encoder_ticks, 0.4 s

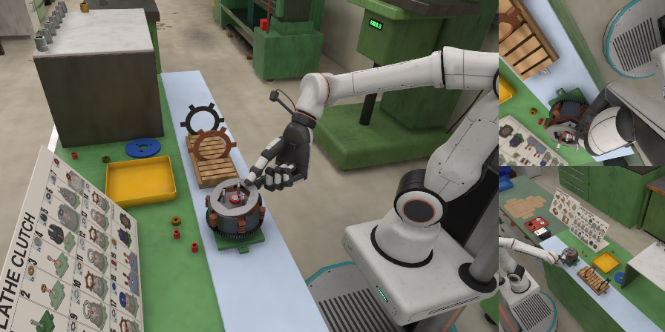R joints 46 -19 133 23 77 73, 478 -132 954, 88 42 -23, -26 2 -97, 0, tips 21 56 176, 24 75 178, 9 64 89, -15 61 79, -31 59 72. Torso joints 338. Base. Camera 710 506 1498, -27 -77 -59, -95 30 4
2567,1830,3556,2308,2919,2876,0,21,56,176,24,75,178,9,64,89,-15,61,79,-31,59,72,338,0,0,2048

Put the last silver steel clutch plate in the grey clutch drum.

2572,1831,3562,2313,2916,2867,1,29,91,161,30,41,161,9,64,89,-14,60,79,-30,59,73,338,0,0,2048
